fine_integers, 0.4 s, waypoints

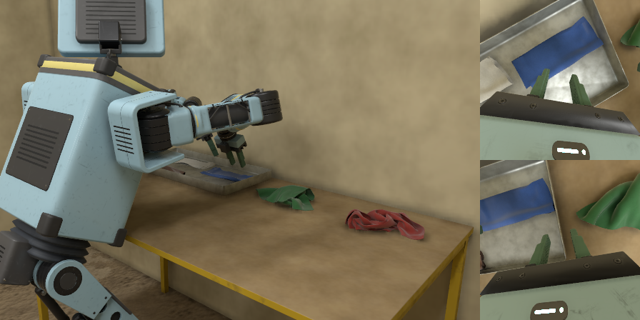R 580 -81 918, 43 0 -90, 1 -100 0, 40. L 645 100 918, 32 -28 -90, -66 -75 0, 40. Base. Camera -659 -1168 1366, 73 63 -26, 66 -75 1
57995,-8119,91799,-30645,-174,-6897,4031,64491,10046,91780,27346,-10337,6129,4047,0,0,0

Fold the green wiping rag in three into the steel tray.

57959,-8112,91827,-30646,-172,-6905,4031,64453,10140,91817,27356,-10232,6110,4047,-175,-6908,-15
